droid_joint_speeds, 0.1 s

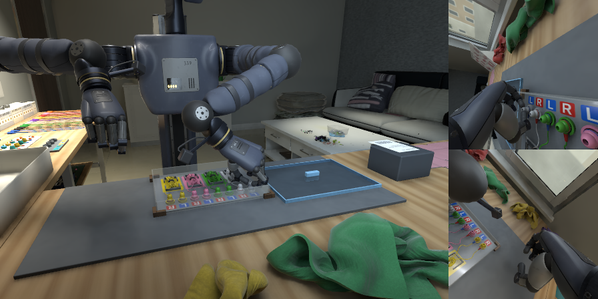R joints 99 60 -99 119 65 -62 52, 525 -203 144, 0 0 -100, 97 26 0, 11, tips 18 28 107, 17 66 108, 6 43 74, -10 40 66, -21 39 60. L joints 90 7 -112 81 71 -107 108, 526 102 27, -32 34 -88, -73 -68 1, 1, tips 18 -34 107, 19 -56 108, 7 -44 66, -10 -42 58, -22 -41 53. Torso joints 548. Base. Camera 1110 -147 324, -91 28 -30, 29 96 -2

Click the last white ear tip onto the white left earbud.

[0.00, 0.00, 0.00, 0.00, 0.00, 0.00, 0.00, 0.88, 0.000, 0.000, 0.000, 0.000, 0.000, 0.000, 0.000, 0.000, 0.000, 0.000, 0.000, 0.000, 0.000, 0.000, 0.000, 0.04, 0.29, 0.08, 0.49, -0.21, 0.23, 0.44, 1.00, 0.000, 0.000, 0.000, 0.000, 0.000, 0.000, 0.000, 0.000, 0.000, 0.000, 0.000, 0.000, 0.000, 0.000, 0.000, 0.000, 0.000, 0.000, 0.00]
